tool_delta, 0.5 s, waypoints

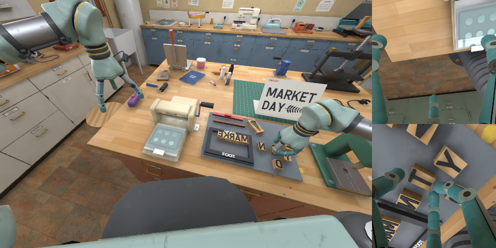R 423 507 280, 0 100 0, -27 0 -96, 35, tips 0 -57 146, 9 5 147, -9 5 147. L -261 297 406, 0 100 0, 100 0 9, 142, tips 0 82 147, 71 -41 147, -71 -41 147. Base. Camera 561, 0 75 66, 100 0 0

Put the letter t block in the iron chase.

R500500515500500500501t500500500i500500500m500500500 L500500500500500500500 B500500500
